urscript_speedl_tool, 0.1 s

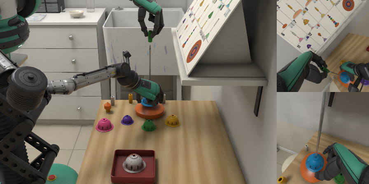R 39 585 1083, 2 90 43, 100 0 -5, 45, tips 15 6 125, 15 88 126, 6 43 74, -10 40 65, -21 39 59. L 40 322 1109, 1 100 1, -95 1 30, 8, tips 15 -33 124, 24 -56 126, 6 -57 125, -10 -43 56, -22 -42 51. Base. Camera 653, -1 45 89, 100 1 0

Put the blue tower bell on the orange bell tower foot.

speedl(in_tool([-0.123, -0.104, -0.098, 0.00, 0.00, 0.00]), a=5) # right
rq_move(143) # right
set_thumb([0.000, 0.000, 0.000]) # right
set_index([0.000, 0.000, 0.000]) # right
set_middle([0.000, 0.000, 0.000]) # right
set_ring([0.000, 0.000, 0.000]) # right
set_little([0.000, 0.000, 0.000]) # right
speedl(in_tool([0.000, 0.000, 0.000, 0.00, 0.00, 0.00]), a=5) # left
rq_move(255) # left
set_thumb([0.000, 0.000, 0.000]) # left
set_index([0.000, 0.000, 0.000]) # left
set_middle([0.000, 0.000, 0.000]) # left
set_ring([0.000, 0.000, 0.000]) # left
set_little([0.000, 0.000, 0.000]) # left
set_base([0.000, 0.000, 0.00])
